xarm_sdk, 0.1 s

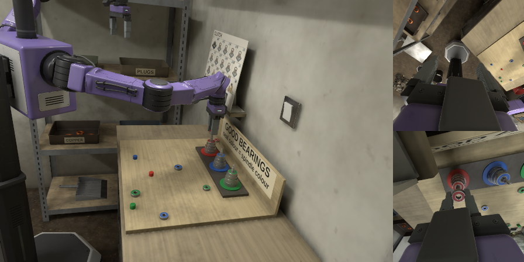R 547 -509 995, 0 0 -100, -58 -81 0, 30. L 492 51 1316, 0 0 -100, 0 -100 0, 94. Base. Camera -412 -1122 1481, 74 54 -40, 62 -78 11
right.set_servo_cartesian([546.7, -508.6, 995.3, -180.0, -0.3, -35.6])
right.set_gripper_position(274)
left.set_servo_cartesian([492.0, 50.5, 1316.5, 180.0, 0.0, 0.0])
left.set_gripper_position(850)
base.move(0.0, 0.0, 0.0)

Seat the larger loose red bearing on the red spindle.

right.set_servo_cartesian([546.9, -508.9, 992.9, -180.0, -0.3, -35.6])
right.set_gripper_position(179)
left.set_servo_cartesian([492.0, 50.5, 1316.4, 180.0, 0.0, 0.0])
